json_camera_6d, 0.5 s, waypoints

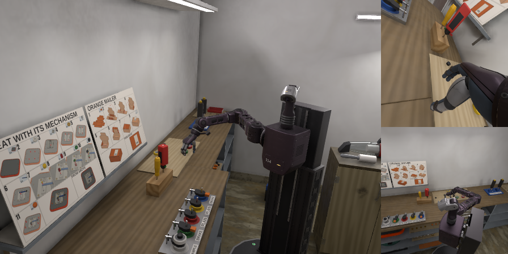R -9 158 1823, -4 95 31, -79 16 -59, 60, tips 13 3 105, 20 76 105, 5 76 105, -8 34 55, -18 33 50. Base. Camera 817, 4 -95 -32
{"arm": {"position": [-0.009, 0.158, 1.823], "rotation": [0.614, 0.271, -0.742, -0.788, 0.158, -0.595], "gripper": 0.060, "thumb": [0.013, 0.003, 0.105], "index": [0.020, 0.076, 0.105], "middle": [0.005, 0.076, 0.105], "ring": [-0.008, 0.034, 0.055], "little": [-0.018, 0.033, 0.050]}, "base": [0.000, 0.000, 0.000]}

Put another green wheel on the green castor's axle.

{"arm": {"position": [-0.038, 0.116, 1.995], "rotation": [0.575, 0.286, -0.767, -0.817, 0.148, -0.557], "gripper": 0.061, "thumb": [0.013, 0.002, 0.105], "index": [0.020, 0.076, 0.105], "middle": [0.006, 0.076, 0.105], "ring": [-0.008, 0.034, 0.055], "little": [-0.017, 0.032, 0.050]}, "base": [0.000, 0.000, 0.000]}
